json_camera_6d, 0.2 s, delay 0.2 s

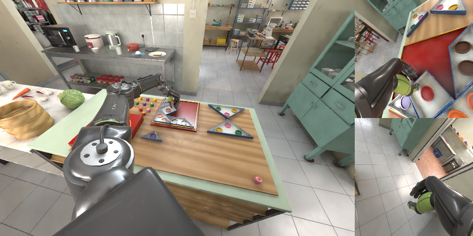R 495 442 85, 0 73 68, 89 -30 33, 15, tips 15 32 125, 21 62 125, 4 62 125, -12 62 122, -27 64 109. L -27 -83 854, -8 75 66, -94 17 -30, 15, tips 15 -32 124, 21 -62 126, 5 -62 125, -13 -62 121, -28 -65 109. Base. Head 49 43. Camera 567, 0 -73 -68
{"right": {"position": [0.495, 0.442, 0.085], "rotation": [-0.450, -0.609, 0.653, 0.893, -0.304, 0.332], "gripper": 0.015, "thumb": [0.015, 0.032, 0.125], "index": [0.021, 0.062, 0.125], "middle": [0.004, 0.062, 0.125], "ring": [-0.012, 0.062, 0.122], "little": [-0.027, 0.064, 0.109]}, "left": {"position": [-0.027, -0.083, 0.854], "rotation": [0.337, 0.639, -0.692, -0.939, 0.168, -0.301], "gripper": 0.015, "thumb": [0.015, -0.032, 0.124], "index": [0.021, -0.062, 0.126], "middle": [0.005, -0.062, 0.125], "ring": [-0.013, -0.062, 0.121], "little": [-0.028, -0.065, 0.109]}, "base": [0.000, 0.000, 0.000], "head": [0.847, 0.749]}

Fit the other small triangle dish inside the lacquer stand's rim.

{"right": {"position": [0.496, 0.442, 0.085], "rotation": [-0.450, -0.609, 0.653, 0.893, -0.305, 0.332], "gripper": 0.015, "thumb": [0.015, 0.032, 0.125], "index": [0.021, 0.062, 0.125], "middle": [0.004, 0.061, 0.126], "ring": [-0.013, 0.062, 0.122], "little": [-0.027, 0.064, 0.110]}, "left": {"position": [-0.034, -0.085, 0.820], "rotation": [0.341, 0.636, -0.692, -0.937, 0.178, -0.299], "gripper": 0.015, "thumb": [0.015, -0.032, 0.124], "index": [0.021, -0.062, 0.126], "middle": [0.004, -0.062, 0.125], "ring": [-0.013, -0.062, 0.121], "little": [-0.028, -0.064, 0.109]}, "base": [0.000, 0.000, -0.001], "head": [0.846, 0.749]}
